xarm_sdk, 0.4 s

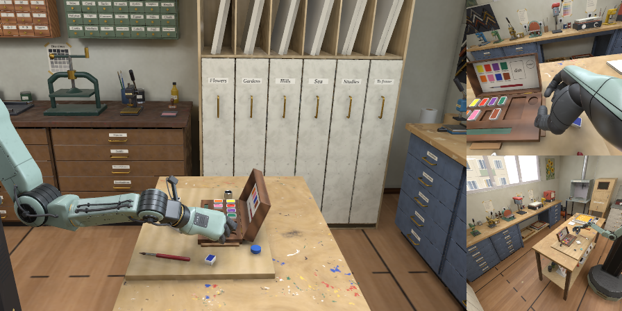R 85 -659 86, 66 -19 -73, -27 -96 1, 13, tips 22 33 129, 23 79 131, 8 52 89, -13 48 79. Base. Camera -943 -662 713, 94 -4 -35, -4 -100 1
arm.set_servo_cartesian([85.1, -659.1, 85.6, 179.6, -43.3, -15.3])
arm.set_gripper_position(97)
arm.move_thumb(22.4, 33.4, 128.6)
arm.move_index(23.4, 78.7, 130.6)
arm.move_middle(7.8, 52.4, 89.1)
arm.move_ring(-13.4, 48.4, 79.3)
base.move(0.0, 0.0, 0.0)

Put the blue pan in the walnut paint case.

arm.set_servo_cartesian([5.2, -635.8, 59.9, 179.9, -35.8, -23.3])
arm.set_gripper_position(101)
arm.move_thumb(22.4, 33.0, 128.9)
arm.move_index(23.3, 79.5, 130.9)
arm.move_middle(7.4, 52.4, 89.4)
arm.move_ring(-13.3, 48.4, 79.7)
base.move(-0.2, 0.0, 0.0)
